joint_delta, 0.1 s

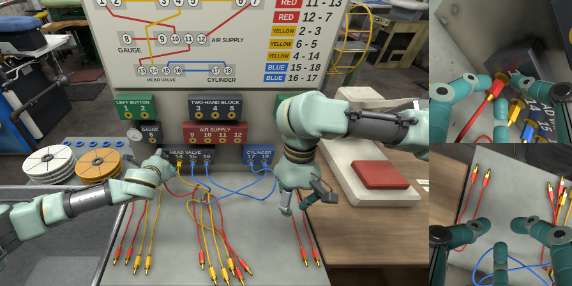R joints 90 40 -87 119 140 -126 45, 401 -188 1091, -11 -12 -99, 17 98 -14, 27, tips 0 -21 147, 19 11 147, -19 11 147. L joints 55 39 -77 109 32 -84 -78, 626 180 996, 83 0 -55, 55 1 83, 26, tips 0 21 147, 18 -10 146, -18 -10 147. Torso joints 487. Base. Head 0 40. Camera 113 0 1532, 76 0 -65, 0 -100 0

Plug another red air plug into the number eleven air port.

R494366436393493596728499t500500500i500500500m500500500 L490526522593565403549503t500501500i501498500m499499500 B500500500
